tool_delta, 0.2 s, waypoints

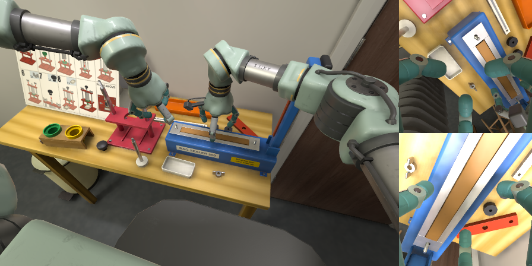R 55 491 434, 0 100 0, 25 0 97, 83, tips 0 -50 147, 43 24 147, -43 24 147. L -112 404 409, 15 96 22, 31 -25 92, 48, tips 0 32 133, 28 -16 133, -28 -16 133. Base. Head 17 50. Camera 1475, 0 77 64, 100 0 0

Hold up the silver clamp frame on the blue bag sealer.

R497501522500500500501t500500500i500500500m500500500 L500500500500500500501t500500501i500500500m500500500 B500500500 E499500
